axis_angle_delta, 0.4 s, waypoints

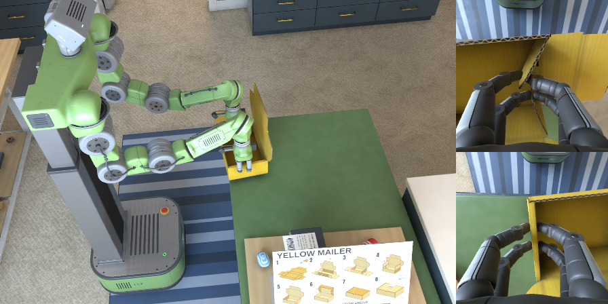R 553 -107 881, 0 -1 -100, -5 100 -1, 5, tips 18 -8 144, 18 13 144, -18 15 144, -18 -5 145. L 540 115 841, 2 1 -100, -1 100 1, 0, tips 17 -8 140, 18 -21 144, -18 -6 139, -18 9 140. Base. Camera 471 -1213 2350, 1 63 -78, 100 -8 -5

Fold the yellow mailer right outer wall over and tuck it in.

right position: 0.0 0.4 -1.3; rotation: 0.99 -0.07 -0.14 0.4; gripper: 0.0; thumb: 0.0 1.3 -0.7; index: 0.0 -0.9 -0.4; middle: 0.0 -1.3 -0.5; ring: 0.0 1.8 -1.0
left position: -0.1 -0.2 -0.2; rotation: -0.75 0.01 0.66 0.3; thumb: 0.1 -1.7 -1.4; index: 0.0 2.3 -0.8; middle: 0.0 1.3 -0.7; ring: 0.0 -1.5 -0.7
base: 0.0 0.0 0.0
